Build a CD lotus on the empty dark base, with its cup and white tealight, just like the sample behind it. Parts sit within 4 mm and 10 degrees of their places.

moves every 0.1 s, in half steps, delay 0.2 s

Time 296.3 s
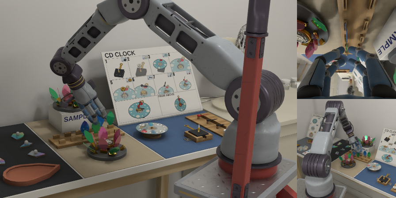C518 R459656667542587527444501583004t518490647i518510647m482510647r482490647e495544609

Rt500502499i500497499m500497498r500503499
Rt500507496i500489494m500489494r500511494
R500496500t500513493i500480489m500480489r500519489
R500486500t500516491i500477486m500476486r500523486
R502470500498504500500i500478488
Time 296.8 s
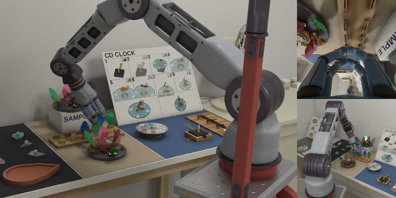C518 R459656667542587527444501583000t518493646i518507647m482506646r482493646e495544609

R504458500494508501500r500522488
R513450506483516504500i500478488
R527448513471530504500
R539454523459542505500
R545472526453548502500
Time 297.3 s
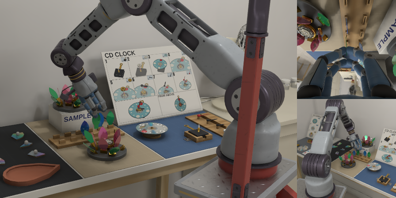C518 R460647667542589517451507587000t518495646i518506646m482505646r482494645e500540612

R547492524450550498500
R548514516449550492500
R546534504449548488500
R539550491454544484500
R531558478460536483500
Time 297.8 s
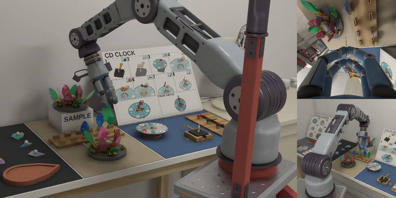C518 R472644671540584463489544589000t518495646i518506646m482505646r482494645e507557632

R522556470468526484500
R512546471479516489500
R503534476489508495500
R500520484496504498500
hold
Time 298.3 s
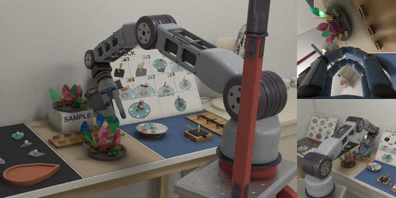C518 R477655665536565433516566573000t518495646i518506646m482505646r482494645e508573640

hold
R498500500
hold
hold
hold
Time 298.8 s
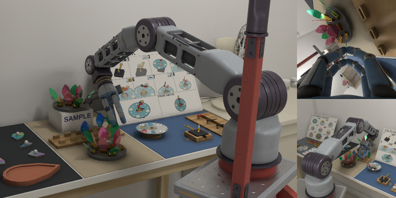C518 R477658663535564432518567572000t518495646i518506646m482505646r482494645e508574640

hold
R498502498502500500500
R497504494506500499500
R497506492
R499508492
R501508494
R499506494
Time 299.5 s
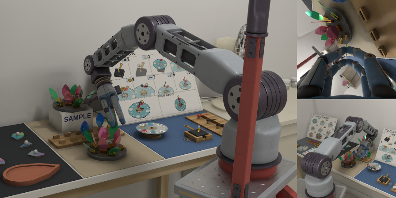C518 R477659661536566434518565574000t518495646i518506646m482505646r482494645e507572639

R499506494
R499508494
R499508494
R499508496
R499504496
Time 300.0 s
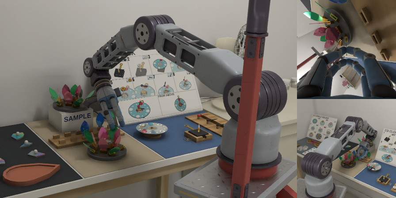C518 R477660660536565433518565574000t518495646i518506646m482505646r482494645e507572638

hold
R500500500
hold
hold
hold
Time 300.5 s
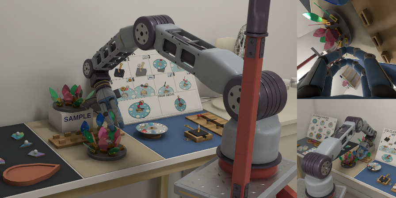C518 R476661659536566433518565574000t518495646i518506646m482505646r482494645e506572638

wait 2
Rt500512494i500482491m500481490r500518491
Rt500505498i500493497m500493497r500507497
R500502502t500499500i500501500m500501500r500499500
hold
Rt500499500
Ri500500499m500500499r500500499
Rt500498500i500502500m500502500r500498500
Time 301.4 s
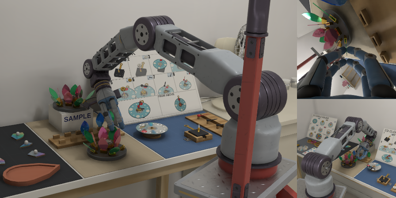C518 R476661660536566433518565574000t518493646i518508646m482507646r482492646e506573638

R500498500t500494500i500506500m500506500r500495500
R501492504t500492500i500507501m500507501r500495501
R503484510t500495500i500505500r500495500
R505472523502498502500r500497500
R506462535506496503500r500498500
R500450546515486508500i500500501m500501500
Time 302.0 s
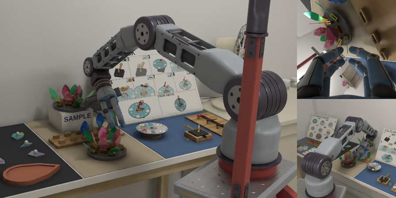C518 R477658662536566434517565574013t518486646i518514646m482513647r482487646e507572639

R490444551527476513500
R478442550540462517500
R470448547548454516500
R465458538551450512500
R466472534549448508500
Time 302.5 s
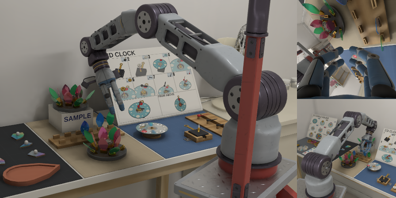C518 R475647673539581457496548588013t518486646i518515647m482514647r482486646e508563635

R470494533548446502500
R478514534547448498500
R490534531539458495500
R501540526529470496500
R506540519517482496500
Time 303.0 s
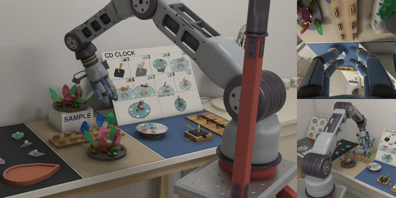C518 R467645685543589516451508587013t518486646i518515647m482514647r482486646e503545620

R507530511508492499500
R505518505
R502506502502500500500
R500500500
hold
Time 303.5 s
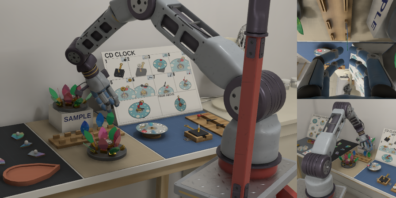C518 R469652688542587526444502583013t518486646i518515647m482514647r482486646e502546619

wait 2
R502504500
R504510502
R505520505498500500500
R507524505i500497500m500498500r500501501
R507520505t500504501i500494500m500495500r500504501
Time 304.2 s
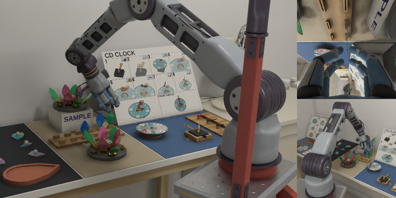C518 R469653688543587526444502583013t518486646i518515647m482514647r482486646e502547620

R506512503m500495500
Rt500504501i500494500m500494500r500506500
Rt500506500i500494500m500494500r500506500
Rt500506500m500494500r500506500
Rt500503498i500496498m500496498r500504498
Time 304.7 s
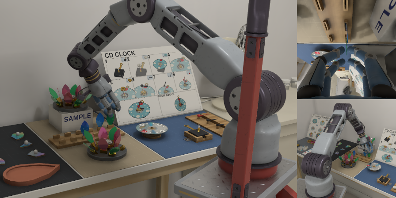C518 R470656689543587526444502583003t518490647i518508647m482509647r482490647e502548621

Rt500508496i500487493m500488494r500512494
R500496500t500514492i500478487m500480488r500520488
R500486500t500517491i500476486m500477486r500524486
R502480498500502502500
R505482493500506504500
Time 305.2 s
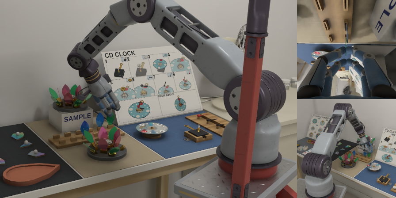C518 R470656689543587526444503583000t518493646i518505646m482505646r482494646e502548621

R510484483499514512500
R518482472497524522500
R527476459496538530500
R532474450494548535500
R535474444489556537500
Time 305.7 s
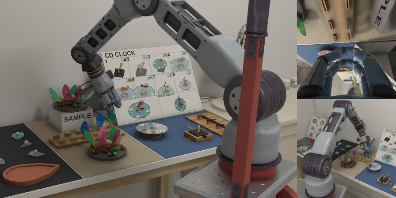C518 R473651685536591520455498589000t518494646i518505646m482505645r482494646e508538619

R537476444485558538500
R535480446481560536500
R534482450478560534500
R530492453474560529500
R530500455471560527500
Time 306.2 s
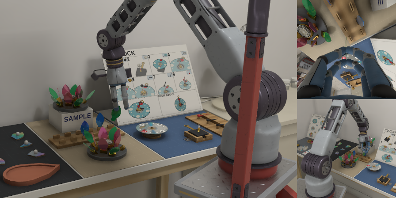C518 R480646672512599500498500600000t518494646i518505646m482505645r482494646e521524616

R528512455467560524500
R528518455463558522500
R528526453460558517500
R528528449458556515500
R529530447454554512500
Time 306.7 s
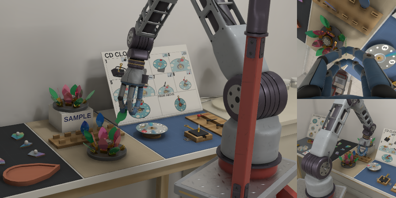C518 R487647659483595475545530584000t518494646i518505646m482505645r482494646e533519619

R529530445452552510500
R527530447451548508500
R524524449453540506500
R521522458459532505500
R516516466468524502500
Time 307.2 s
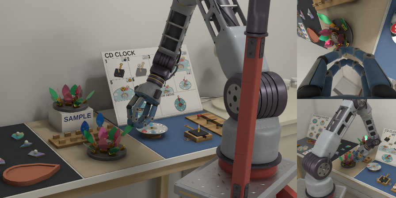C518 R494654644456576452572562532000t518494646i518505646m482505645r482494646e542526631

R509512477478516501500
R501510488488508501500
R499506496
hold
hold
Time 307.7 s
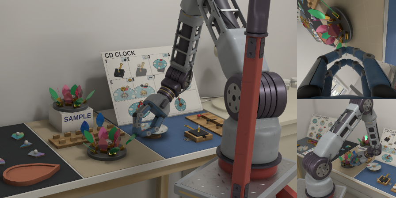C518 R496657638446564445574567506000t518494646i518505646m482505645r482494646e544531636

R500502500
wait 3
R498502500498500500500
R496504500498502500500
R494508501498504500500
R494508499
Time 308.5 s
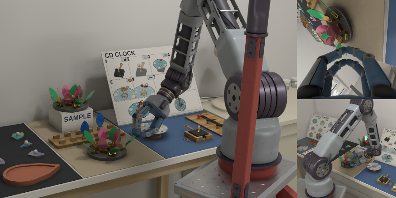C518 R496658637446564445574567506000t518494646i518505646m482505645r482494646e543532636

R494508499
R494506499
R494506501
R494506499
R494506499
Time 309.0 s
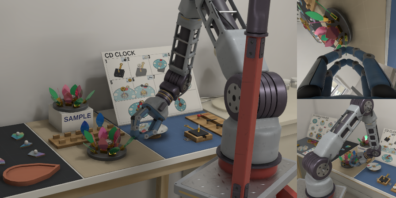C518 R495660637446564445574567504000t518494646i518505646m482505645r482494646e542533637

R494506499
R496506500
R498504500
hold
R500500500
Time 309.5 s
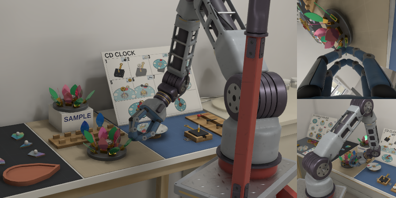C518 R493661637446564445574567504000t518494646i518505646m482505645r482494646e541534637

hold
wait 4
Rt500511495i500483492m500484492r500516492
Rt500503499i500495498m500495498r500505498
R502502500t500499500i500501500m500501500r500499500
hold
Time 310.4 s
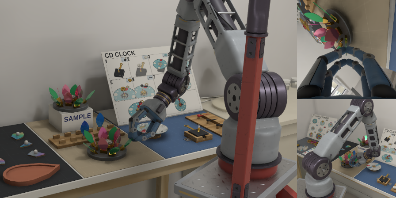C518 R493661637445564445574567504000t518493646i518505646m482505646r482494646e541534638

R500502500t500499500
Ri500501500m500500499r500500499
Rt500497500i500503500m500503500r500497500
R500498500t500494500i500508500m500506500r500494500
R504494502t500494500m500506501
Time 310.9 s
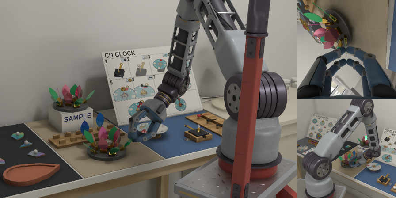C518 R494662637445564445574567504000t518491647i518507646m482507646r482492646e541534638

R507488507t500497500i500505500m500505501
R511484509r500498500
R513478510500500498500t500499500i500502500m500503500r500497500
R513464510505500495500t500495500i500505500m500506500r500494500
R515446512511500489500t500492500i500508500m500509500r500491500
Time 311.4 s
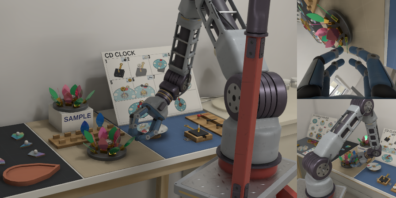C518 R495659639446564445574567504013t518486647i518514646m482513647r482487646e543533637

R515428512516498484500t500491500i500509500m500509500r500491500
R515416512519498480500i500506500
R513420510519500480500
R511430507514500484500
R507452505509500489500
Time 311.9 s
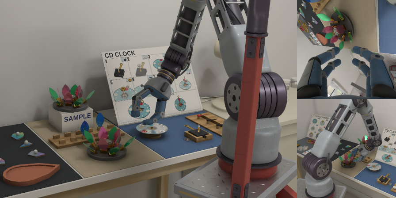C518 R499643642454576454581557512032t518476647i518523646m482523646r482477646e546519625

R504470502
R502486500502500498500
R500496502
hold
hold
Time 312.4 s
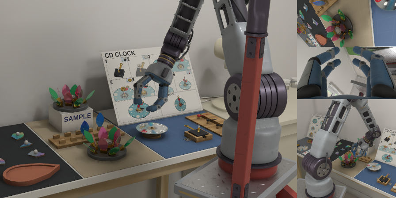C518 R501634643459581459585550515032t518476647i518524646m482524646r482476646e549510613

hold
hold
hold
hold
hold
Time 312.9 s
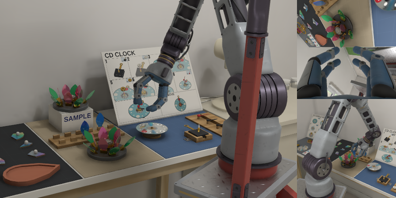C518 R501634643459581459585550515032t518476647i518524646m482524646r482476646e549510613

hold
hold
hold
hold
hold
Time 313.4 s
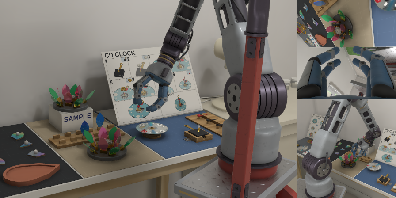C518 R501634643459581459585550515032t518476647i518524646m482524646r482476646e549510613

done
